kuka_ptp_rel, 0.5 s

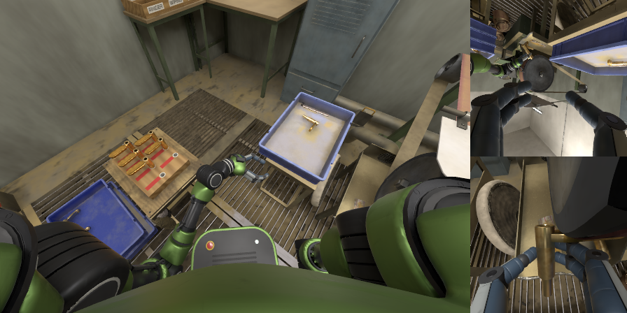R joints 95 1 94 55 -103 31, 203 -660 486, 49 -47 -73, -68 -73 2, 20, tips 0 -23 144, 12 15 146, -12 13 146. L joints -30 -9 125 28 -47 -128, 397 -145 693, -6 -94 -35, 100 -5 -3, 51, tips 0 35 145, 12 -34 146, -12 -33 147. Torso joints 292. Base. Head -4 58. Camera 100 -7 1284, 53 -4 -85, -7 -100 0

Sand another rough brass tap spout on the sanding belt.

R: GRIP(4.9)
L: GRIP(51.6)
